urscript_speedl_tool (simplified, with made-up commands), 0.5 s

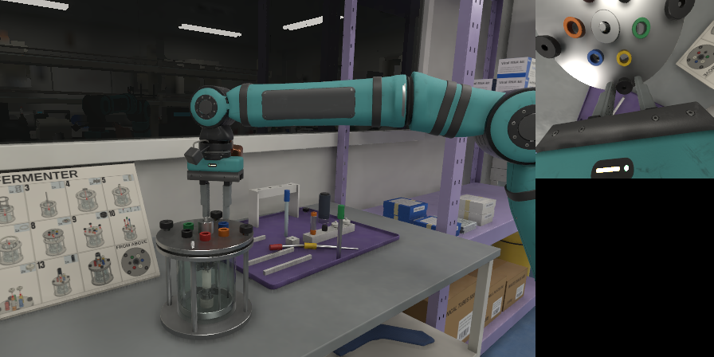R -108 221 763, 0 100 0, -99 0 15, 34. Base. Camera 1212, 0 19 98, 100 -2 0

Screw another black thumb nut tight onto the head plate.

speedl(in_tool([0.000, 0.000, 0.000, -0.01, 0.00, -2.10]), a=5)
rq_move(177)
set_base([0.000, 0.000, 0.000])
